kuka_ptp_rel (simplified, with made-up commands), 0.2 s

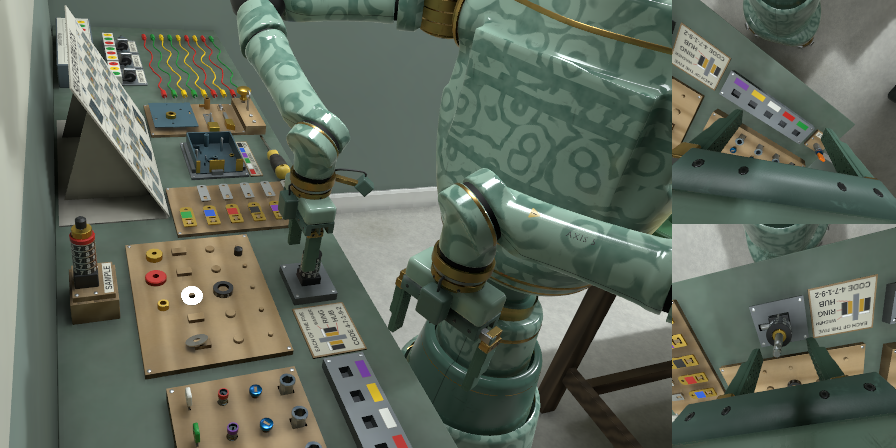R joints 86 51 -115 124 89 -80 124, 339 -219 71, -1 -1 -100, 38 92 -1, 62. L joints 85 29 -96 109 109 -99 111, 407 92 145, 0 0 -100, 1 100 0, 110. Torso joints 379. Base. Camera 935 341 688, -64 -53 -56, -71 69 15

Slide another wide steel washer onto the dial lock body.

R: PTP_REL {A1 0.83, A2 -1.29, A3 1.95, A4 -8.04, A5 7.24, A6 0.57, A7 -17.34}
R: GRIP(46.8)
